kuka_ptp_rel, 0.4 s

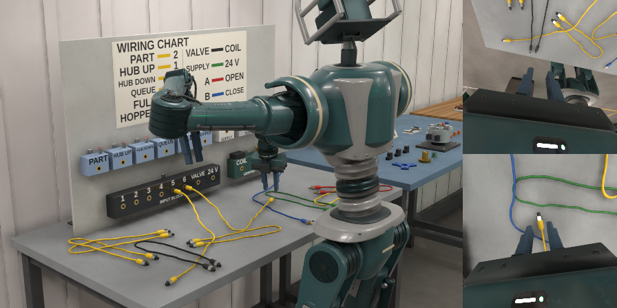R joints 89 30 -120 105 -108 74 -30, 421 -165 59, 10 -24 -97, -93 -37 0, 28. L joints 107 75 -96 125 -69 105 -128, 297 310 278, -26 0 -97, 0 -100 0, 27. Torso joints 494. Base. Camera -877 1416 723, 66 -70 -26, -73 -68 -1

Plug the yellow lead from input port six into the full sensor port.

R: PTP_REL {A1 -1.90, A2 -1.15, A3 -0.45, A4 -2.10, A5 -0.88, A6 -0.84, A7 0.71}
L: PTP_REL {A1 0.00, A2 -0.09, A3 0.00, A4 -0.07, A5 0.02, A6 0.01, A7 0.03}
